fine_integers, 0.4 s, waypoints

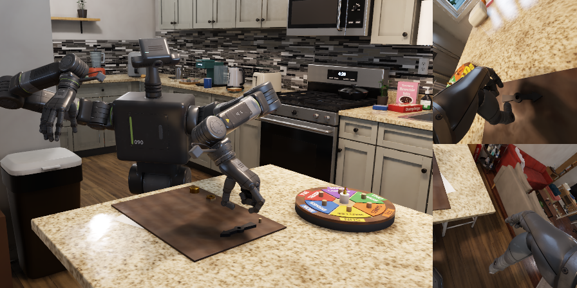R 412 -156 193, 0 0 -100, 100 0 0, 96, tips 15 -12 123, 21 106 124, 4 106 125, -13 107 122, -28 104 102. L 583 426 53, 0 0 -100, -27 -96 0, 23, tips 16 -21 106, 17 -73 107, 6 -44 74, -10 -40 66, -21 -39 60. Base. Camera 1620 566 484, -95 -19 -23, -20 98 1
41197,-15588,19250,-22223,-22204,86,9600,1493,-1202,12307,2112,10564,12424,394,10632,12533,-1255,10668,12163,-2815,10435,10223,58327,42602,5293,-31073,4349,68,2282,1649,-2056,10638,1654,-7296,10739,569,-4379,7437,-1001,-3978,6620,-2091,-3897,5960,0,0,0

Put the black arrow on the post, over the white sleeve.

41088,-15587,19300,-22223,-22210,78,9600,1492,-1200,12307,2113,10562,12425,393,10631,12533,-1256,10666,12164,-2815,10434,10224,59108,41464,3200,-31209,3400,-45,2346,1620,-2113,10634,1652,-7409,10739,563,-4382,7452,-1009,-3953,6607,-2118,-3898,6010,3,0,1
